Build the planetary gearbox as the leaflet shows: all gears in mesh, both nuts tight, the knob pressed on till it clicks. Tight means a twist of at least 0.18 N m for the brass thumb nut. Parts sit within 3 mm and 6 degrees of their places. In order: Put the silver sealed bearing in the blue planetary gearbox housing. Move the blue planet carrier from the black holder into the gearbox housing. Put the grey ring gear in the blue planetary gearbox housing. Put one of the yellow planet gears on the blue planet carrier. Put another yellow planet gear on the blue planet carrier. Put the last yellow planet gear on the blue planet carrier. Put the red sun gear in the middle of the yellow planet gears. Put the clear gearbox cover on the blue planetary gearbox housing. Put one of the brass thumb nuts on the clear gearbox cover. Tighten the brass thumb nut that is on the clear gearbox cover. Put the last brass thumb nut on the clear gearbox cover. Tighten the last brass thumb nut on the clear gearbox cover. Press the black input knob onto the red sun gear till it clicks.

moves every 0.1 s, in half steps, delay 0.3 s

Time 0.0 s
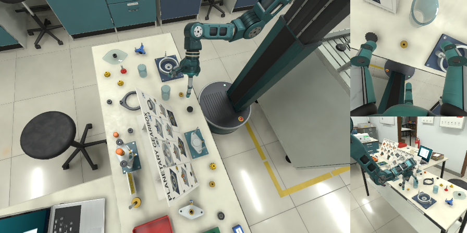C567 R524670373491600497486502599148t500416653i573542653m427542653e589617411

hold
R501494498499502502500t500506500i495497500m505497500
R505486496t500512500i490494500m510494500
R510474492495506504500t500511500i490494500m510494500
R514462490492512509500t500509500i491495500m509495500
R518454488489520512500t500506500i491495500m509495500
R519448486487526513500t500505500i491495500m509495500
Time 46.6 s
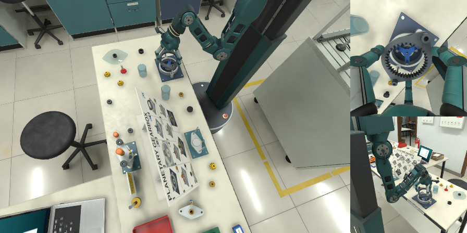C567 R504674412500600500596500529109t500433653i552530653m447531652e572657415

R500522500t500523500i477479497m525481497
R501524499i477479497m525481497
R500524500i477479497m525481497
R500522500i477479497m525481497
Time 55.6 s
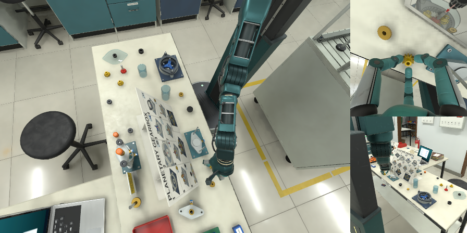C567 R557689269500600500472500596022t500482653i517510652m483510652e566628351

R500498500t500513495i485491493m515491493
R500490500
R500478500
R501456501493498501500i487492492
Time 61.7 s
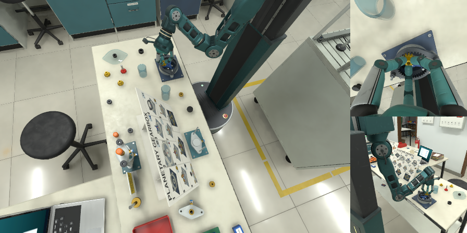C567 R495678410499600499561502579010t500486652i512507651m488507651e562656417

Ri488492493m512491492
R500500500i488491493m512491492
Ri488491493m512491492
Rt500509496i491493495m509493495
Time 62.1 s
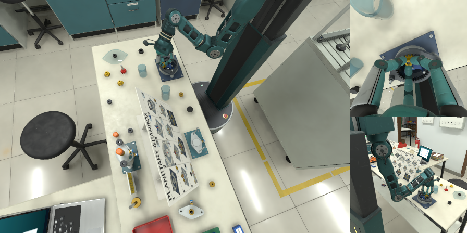C567 R495680410499600499561502579010t500486652i512507651m488507651e563656417

R500498500t500503498i497498498m503498498
Rt500499500i501500500m499500500
R500496500t500499500m499501500
Rt500498500i501501500m499501500
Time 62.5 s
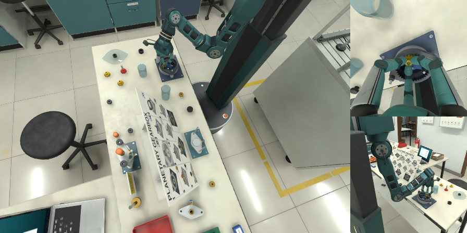C567 R495680410499600499561502579011t500486652i512507652m488507651e563656417

Rt500498500i502501500m498501500
R500496500t500495500i504502500m496502500
R500488500i504502500
R499480499
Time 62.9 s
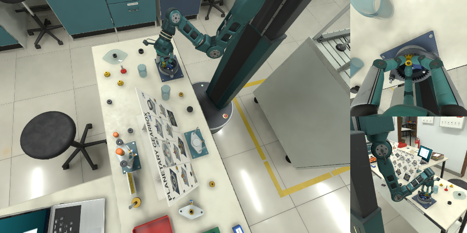C567 R495680410499600499561502579016t500483652i514508652m486508652e563656417

R493464495498500504500m498501501
R484452491498500510500
R456452478499502520500
R426462465497504530500
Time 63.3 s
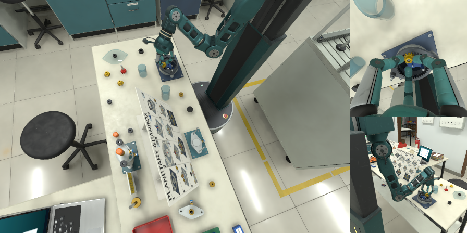C567 R495676410498600498561503579024t500479652i518510652m483510652e561655417

R408478454495506531500i501500500
R399492450494508529500
R397498447493510522500
R395500449492510515500
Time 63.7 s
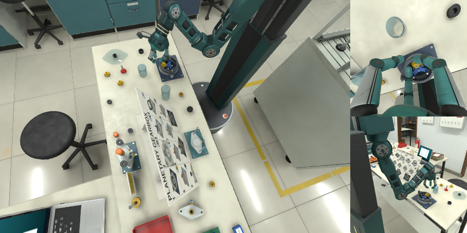C567 R481667403480598496562515577025t500479652i518510652m482510653e555654416

R395500449492510512500
R398504452492510512500
R410508457494508511500
R428510465495506510500
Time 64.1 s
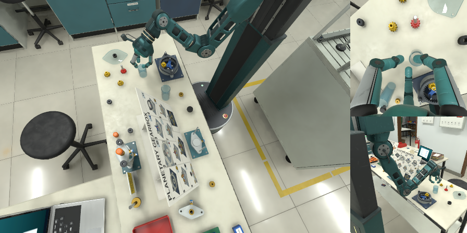C567 R459667392469595494564526572025t500479652i518511652m482510653e545650412

R452512476497504508500
R474514489
R490512495
hold
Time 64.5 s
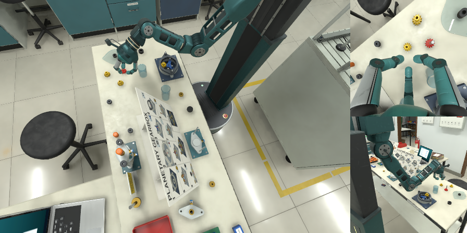C567 R443669384463593492566532568025t500479652i518511652m482510653e537646409

R500502500
hold
hold
R497506500500500497500t500497500i503502500m497502500
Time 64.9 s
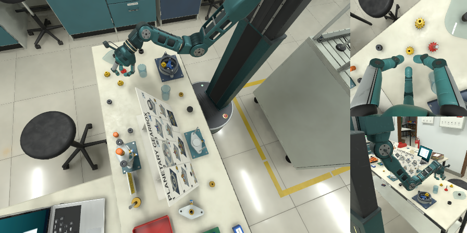C567 R442670384462592492566533568025t500479652i518511652m482510653e537646409

R493512498500500494500
R486516496502500487500t500497500
R480522496505500482500
R478528496506500476500
R478532496506500471500
R475534496506500468500
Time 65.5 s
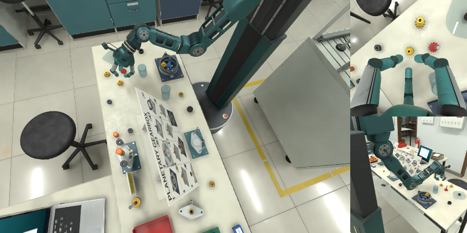C567 R440673383468594493568528568032t500476652i521512652m479512653e532642408

R476534494506500468500
R483538496507500475500
R490540498504500483500
R497536500
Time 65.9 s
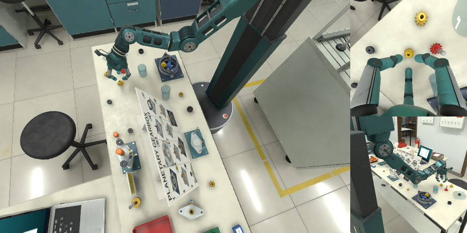C567 R436680383489599497572510569032t500476652i521512652m479512653e518630405

R499524501500500497500
R500514500
hold
hold
